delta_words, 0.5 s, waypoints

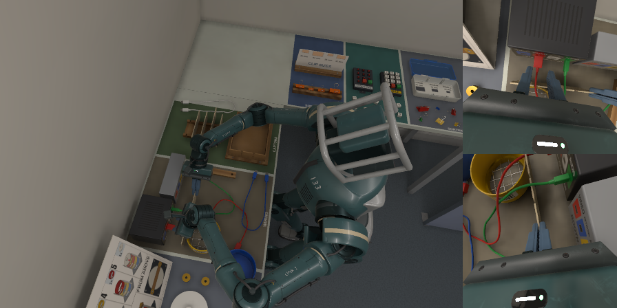R -96 1168 498, -10 81 -57, -98 0 19, 2. L -149 1132 353, -46 88 12, 24 0 97, 30. Base. Camera 1221, 3 87 50, 100 -4 0

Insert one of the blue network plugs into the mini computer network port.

R right 0 close 2 L right 105 up 21 away 68 tipaway 3 cw 32 tipleft 2 B500500500
